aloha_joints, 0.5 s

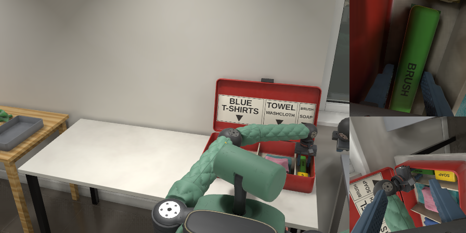R joints 125 71 -97 128 76 -79 -32, 679 -352 338, 71 0 -71, -71 -1 -71, 59. L joints 99 -8 -111 47 111 -80 51, 943 -235 29, 0 0 -100, -1 100 0, 39. Torso joints 459. Base. Camera -812 -110 1146, 84 30 -44, 33 -95 -3
[1.724, -0.139, -1.932, 0.812, 1.945, -1.399, 0.898, 0.36, 2.175, 1.245, -1.692, 2.237, 1.335, -1.373, -0.565, 0.53, 0.459, 0.000, 0.000, 0.000]

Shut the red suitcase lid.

[1.742, -0.134, -1.915, 0.815, 1.945, -1.421, 0.899, 0.36, 2.176, 1.245, -1.692, 2.238, 1.334, -1.373, -0.565, 0.53, 0.459, 0.000, 0.000, 0.000]
